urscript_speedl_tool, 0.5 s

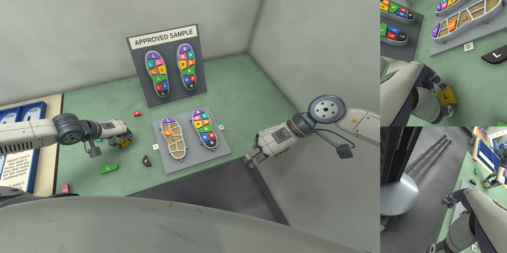R 239 518 209, -1 100 0, -94 -1 -33, 86, tips 15 -4 124, 24 98 126, 6 98 126, -10 40 66, -22 39 60. L -266 608 314, -1 100 -1, -73 -1 -69, 17, tips 15 -24 124, 15 -69 125, 6 -43 71, -9 -40 64, -21 -39 57. Base. Head 10 57. Camera 625, 0 84 54, 100 0 0

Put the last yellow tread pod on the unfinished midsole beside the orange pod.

speedl(in_tool([0.000, 0.000, 0.000, 0.00, 0.00, 0.00]), a=5) # right
rq_move(25) # right
set_thumb([0.000, 0.000, 0.000]) # right
set_index([0.000, 0.000, 0.000]) # right
set_middle([0.000, 0.000, 0.000]) # right
set_ring([0.000, 0.000, 0.000]) # right
set_little([0.000, 0.000, 0.000]) # right
speedl(in_tool([0.045, -0.069, -0.095, 0.00, 0.00, -0.54]), a=5) # left
rq_move(250) # left
set_thumb([0.000, -0.002, 0.000]) # left
set_index([0.000, 0.000, 0.000]) # left
set_middle([0.000, 0.000, -0.009]) # left
set_ring([-0.001, -0.001, -0.009]) # left
set_little([0.000, -0.002, -0.007]) # left
set_base([0.000, 0.000, 0.000])
set_head([0.00, 0.00])
